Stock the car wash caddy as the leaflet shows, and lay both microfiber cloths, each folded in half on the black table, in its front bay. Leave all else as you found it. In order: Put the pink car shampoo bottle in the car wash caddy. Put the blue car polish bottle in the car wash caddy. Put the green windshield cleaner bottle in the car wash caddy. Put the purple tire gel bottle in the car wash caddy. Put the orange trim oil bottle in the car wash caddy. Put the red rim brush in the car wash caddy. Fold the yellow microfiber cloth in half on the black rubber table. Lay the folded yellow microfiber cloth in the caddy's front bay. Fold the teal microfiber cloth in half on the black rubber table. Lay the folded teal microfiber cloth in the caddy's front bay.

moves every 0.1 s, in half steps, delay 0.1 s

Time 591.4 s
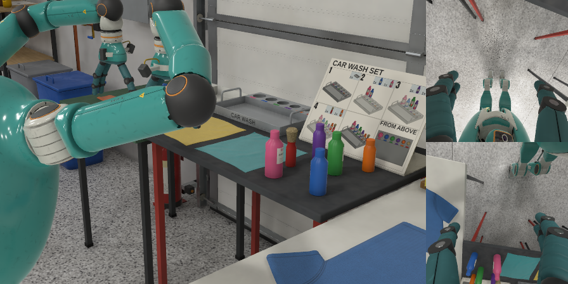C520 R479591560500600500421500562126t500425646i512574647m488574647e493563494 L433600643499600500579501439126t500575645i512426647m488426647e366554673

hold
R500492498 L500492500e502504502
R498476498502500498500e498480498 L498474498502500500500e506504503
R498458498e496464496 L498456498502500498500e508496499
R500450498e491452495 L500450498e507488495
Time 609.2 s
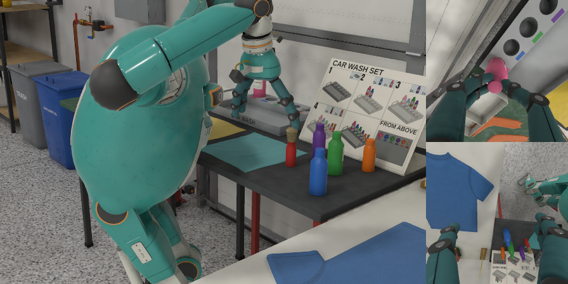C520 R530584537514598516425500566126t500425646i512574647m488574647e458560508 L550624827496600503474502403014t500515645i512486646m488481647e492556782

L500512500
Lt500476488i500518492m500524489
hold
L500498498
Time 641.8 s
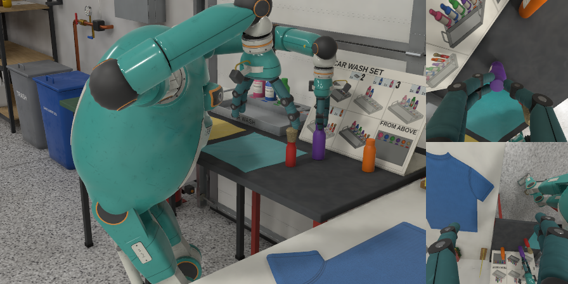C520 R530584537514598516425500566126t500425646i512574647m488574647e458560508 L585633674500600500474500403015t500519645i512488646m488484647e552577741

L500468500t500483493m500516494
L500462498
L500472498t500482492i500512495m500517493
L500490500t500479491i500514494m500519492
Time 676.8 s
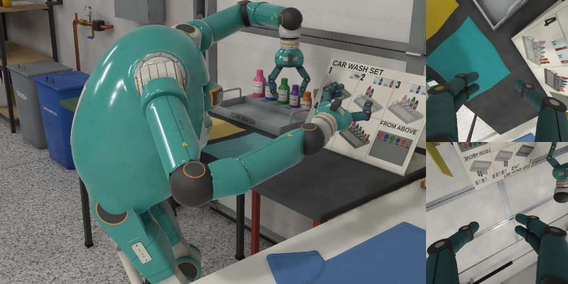C520 R593594604560480578421469553063t500460646i512539647m488539647e496614516 L562615697501600500600499496062t500540646i512461646m488461647e531561765

R543532592500510514500e578504533
R543526592494510515500e583494537
R542520586490510515500e583482539
R540514580484508516500e579472539
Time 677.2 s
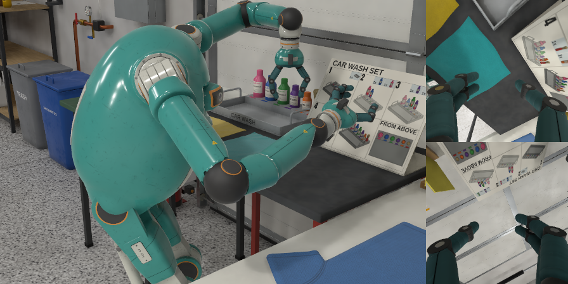C520 R602600624567490574428463559063t500460646i512539647m488539647e514614525 L562615697500600500600500496062t500540646i512461646m488461647e531561765

R533514575478506517500e577464539
R525516574470504518500e575456540
R514518569466500518500e569452540
R502520568462494519500e563446541
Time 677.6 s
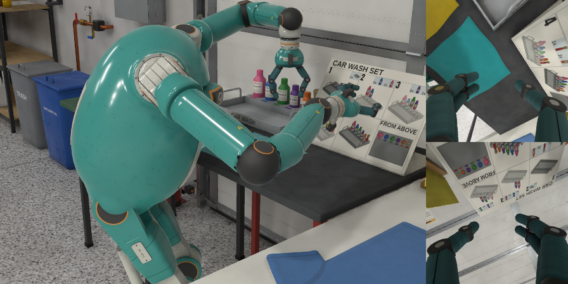C520 R608604640568513572434467568063t500460646i512539647m488539647e530606534 L562615697500600500600500496062t500540646i512461646m488461647e531561765

R489524564458490517500e559442541
R476526557455486515500e553440542
R465528548453482516500e547438541
R458526541451478516500e543434543
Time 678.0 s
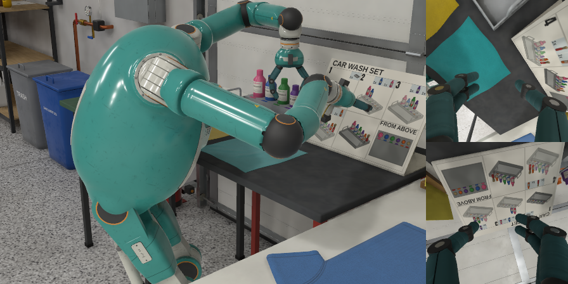C520 R603611653558544569430483570063t500460646i512539647m488539647e542593543 L562615697500600500600500496062t500540646i512461646m488461647e531561765

R451528532449476514500e537436544
R446524522451474514500
R445520512453472514500
R444516505453472514500e523438542
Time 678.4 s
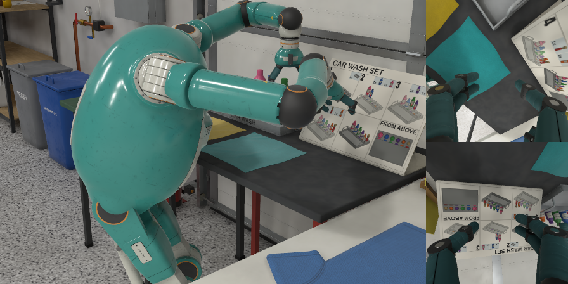C520 R591617658540572557418499558063t500460646i512539647m488539647e548580552 L562615697500600500600500496062t500540646i512461646m488461647e531561765

R443510497455472511500e517436538
R445506490459472511500e512442535
R446502486461472513500e508446533
R450502482463474514500e506450532
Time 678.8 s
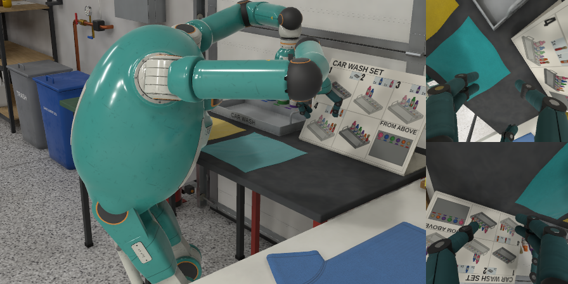C520 R578620655523590537408508538063t500460646i512539647m488539647e551568560 L562615697500600500600500496062t500540646i512461646m488461647e531561765

R454494481467474512500e503450530
R457496479469476512500e503460530 L500502500
R461490478471480511500e501462524
R465488480475482511500e499464522
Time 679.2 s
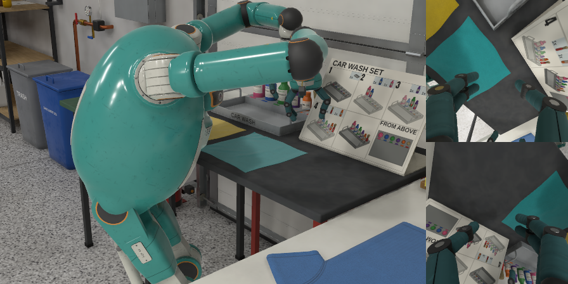C520 R569618650510598518402506519063t500460646i512539647m488539647e552558565 L562615697500600500600500496062t500540646i512461646m488461647e531561765

R470490481479484509500e496466519
R474490483483486508500e496472517
R478490484485488508500e497480512
R484492488487490506500e499486512
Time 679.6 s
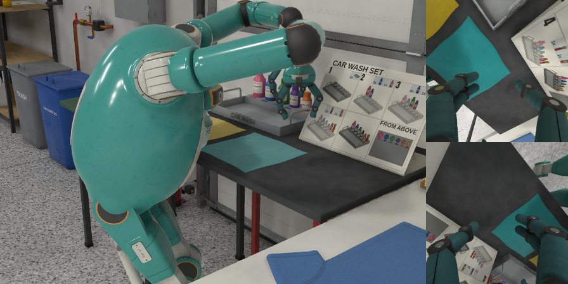C520 R562616646502600505400502507063t500460646i512539647m488539647e551552569 L562615697500600500600500496062t500540646i512461646m488461647e531561765

R489492491491494505500e499488508
R491494495494496503500e498492504
Re498494502
hold
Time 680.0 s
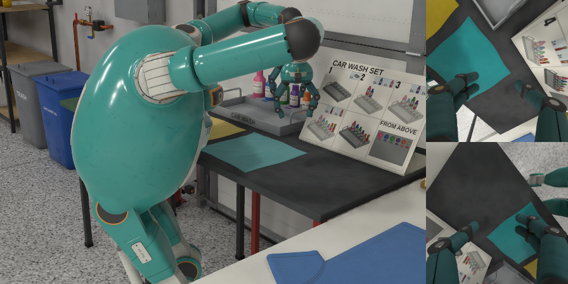C520 R560615645501600500400501503063t500460646i512539647m488539647e551550570 L562615697501600500600499496062t500540646i512461646m488461647e531561765

hold
hold
hold
B499501502
B497503509
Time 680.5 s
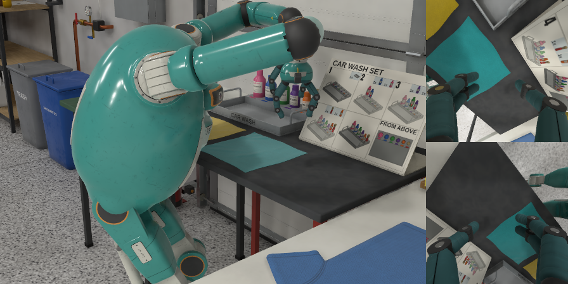C520 R560615645500600500400500503063t500460646i512539647m488539647e551550571 L562615698500600500600500497062t500540646i512461646m488461647e531561766

R498500500 B494506521
B490510534
B486514545
B483517555
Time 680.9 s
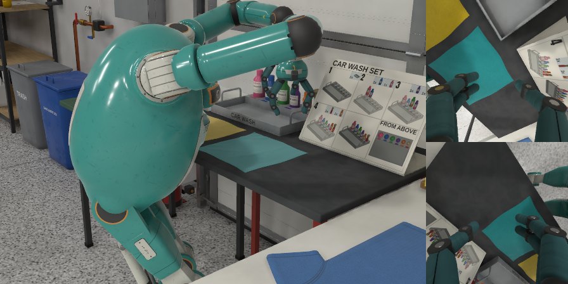C520 R556615658500600500400500494063t500460646i512539647m488539647e553550583 L553615711500600500600500506062t500540646i512461646m488461647e515561776

B480520563
B478521569
B477522573
B476523576
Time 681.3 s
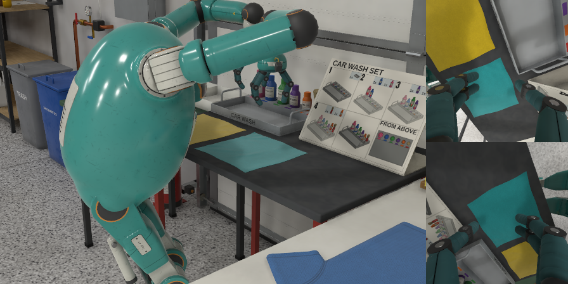C520 R542615687500600500404500473063t500460646i512539647m488539647e555550613 L528615738500600500596500527062t500540646i512461646m488461647e478561793

B476523576
B477522574
B479521569
B480519563
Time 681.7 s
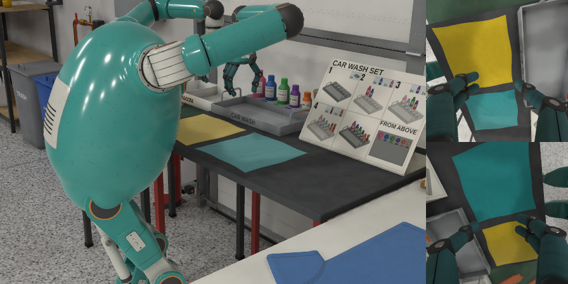C520 R521615714500600500412500452063t500460646i512539647m488539647e550550644 L495615760501600500588499547062t500540646i512461646m488461647e434561803

B483516555
B486514546
B490511535
L504500500500500502500 B493507523
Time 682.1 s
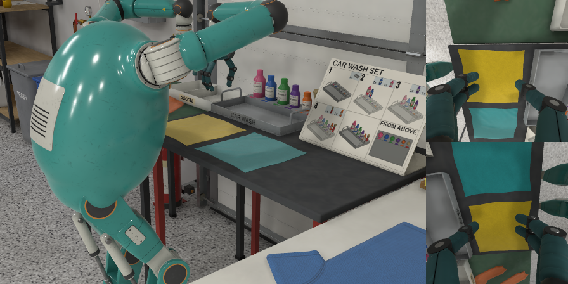C520 R504615728501600500420501440063t500460646i512539647m488539647e543550664 L472615770501600500580499560062t500540646i512461646m488461647e405561804

B497503510
hold
hold
hold
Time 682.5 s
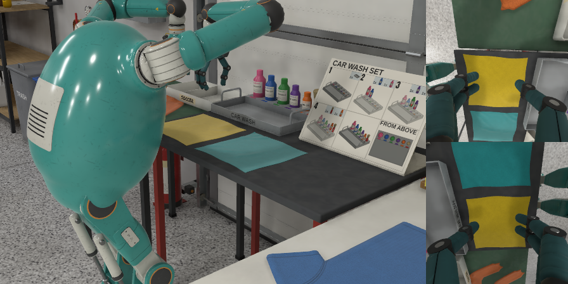C520 R502615729500600500421500439063t500460646i512539647m488539647e542550666 L470615771500600500579500561062t500540646i512461646m488461647e403561803

hold
L498500500
hold
hold
R498522498 L500520498
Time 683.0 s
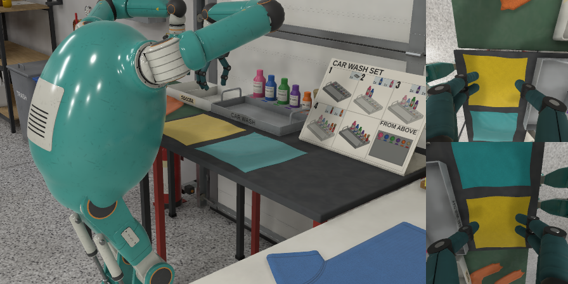C520 R502615729500600500421500439063t500460646i512539647m488539647e542550666 L470615771500600500579500561062t500540646i512461646m488461647e403561803

R498546498 L498544496
R496570498498500502500 L497570494
R496584496 L499586494498500500500
R495596495e505548511 L497596492
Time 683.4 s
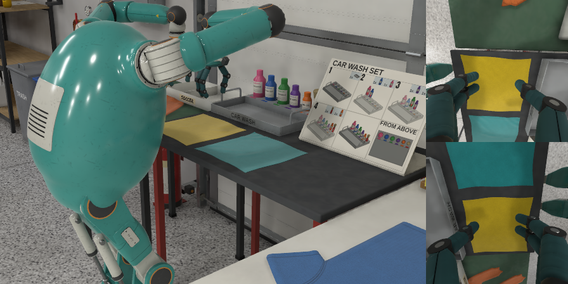C520 R501626729499600499421499439063t500460646i512539647m488539647e543558668 L469627770499600500579500561062t500540646i512461646m488461647e403567804

R495598495500500502500e503548512 L497596490498500500500
R495588495498500502500 L497586492
R496572496 L497572494
R496552498 L498552496500500500500
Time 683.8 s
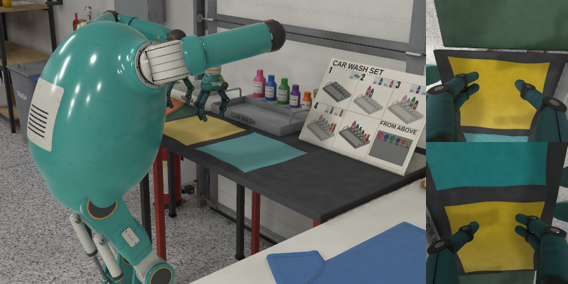C520 R500646727498600498421498439063t500460646i512539647m488539647e544568670 L469646768499600499579502561062t500540646i512461646m488461647e405577805

R498536498 L498536496
R500528498 L500526498
R500524500 L500524500e508506497
R500524500 L500524500
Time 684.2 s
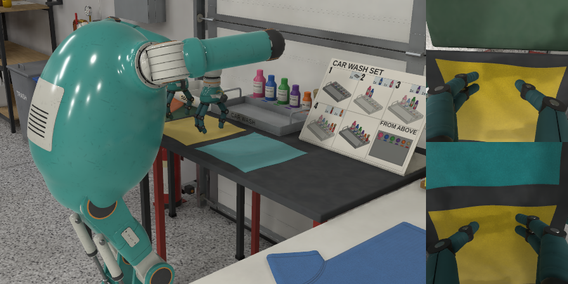C520 R500654727498600498421498439063t500460646i512539647m488539647e544573671 L468654768499600499579502561062t500540646i512461646m488461647e406580805

R500522500 L500522500
hold
L500504500
R500500500
